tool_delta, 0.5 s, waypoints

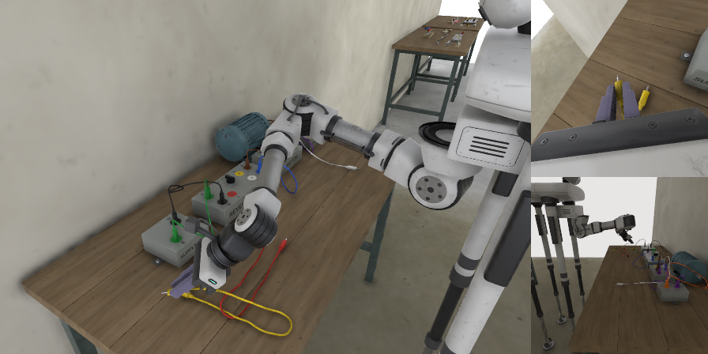R -182 576 505, -74 67 -8, -10 0 99, 12. Base. Camera 646, 0 52 86, 100 0 0

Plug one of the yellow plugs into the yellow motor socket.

R590506326529466463488 B500500500
